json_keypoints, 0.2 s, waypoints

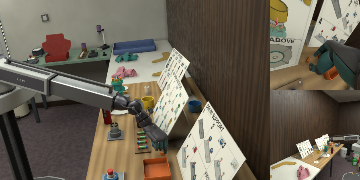R 914 5 799, 0 0 -100, 94 -35 0, 15, tips 15 24 121, 15 71 123, 7 36 86, -9 31 79, -18 33 70. Base. Camera 1253 -1065 1555, -35 86 -37, 94 33 -10
{"arm": {"points": [914.0, 4.9, 919.2, 898.1, 11.5, 799.1, 930.5, -0.7, 799.2], "thumb": [15.0, 24.2, 121.4], "index": [14.7, 71.3, 122.6], "middle": [6.6, 36.3, 86.4], "ring": [-8.8, 31.2, 78.7], "little": [-18.0, 32.6, 70.2]}, "base": [0.0, 0.0, 0.000]}

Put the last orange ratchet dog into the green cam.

{"arm": {"points": [913.9, 4.9, 916.0, 898.0, 11.4, 796.0, 930.4, -0.8, 796.0], "thumb": [15.2, 24.3, 121.4], "index": [14.6, 71.2, 122.6], "middle": [6.6, 36.6, 86.0], "ring": [-8.8, 31.0, 78.2], "little": [-17.4, 32.9, 70.2]}}
